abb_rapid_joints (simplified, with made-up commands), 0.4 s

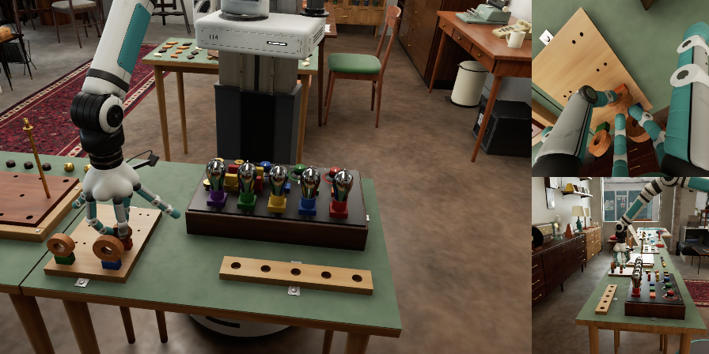R joints 5 65 74 0 41 -15, 690 -53 83, 0 0 -100, 99 17 0, 29, tips 0 -22 147, 111 -36 131, 13 18 147, -14 18 147, -111 -36 131. Torso joints 812. Base. Camera 1265 424 633, -82 -23 -53, -29 96 3
MoveAbsJ [4.9,64.6,74.5,-0.2,40.7,-14.5], v10, fine, tool0;
g_MoveTo 28.9;
Set_thumb [0.0,-22.1,146.7];
Set_index [111.3,-36.4,130.6];
Set_middle [13.1,18.1,147.0];
Set_ring [-13.7,18.5,147.1];
Set_little [-110.7,-35.7,131.3];
Set_torso [812.3];
Set_base [0.0,0.0,0.0];

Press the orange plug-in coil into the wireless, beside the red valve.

MoveAbsJ [4.8,64.5,74.6,-0.2,40.7,-15.1], v10, fine, tool0;
g_MoveTo 2.5;
Set_thumb [0.0,-14.4,146.7];
Set_index [113.2,-37.0,129.4];
Set_middle [7.7,10.9,146.6];
Set_ring [-7.9,11.0,146.7];
Set_little [-112.8,-37.0,129.1];
